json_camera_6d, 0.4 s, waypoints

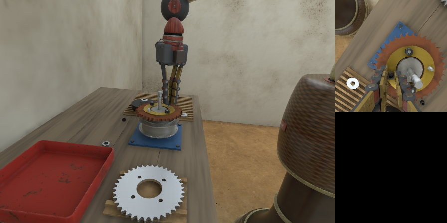R 4 -47 660, -6 91 40, -82 18 -54, 13. Camera 356, 6 -91 -40
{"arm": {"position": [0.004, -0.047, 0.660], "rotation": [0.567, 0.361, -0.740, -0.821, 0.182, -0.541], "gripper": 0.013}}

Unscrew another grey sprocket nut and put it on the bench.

{"arm": {"position": [0.001, -0.114, 0.632], "rotation": [0.452, 0.382, -0.807, -0.890, 0.134, -0.435], "gripper": 0.009}}
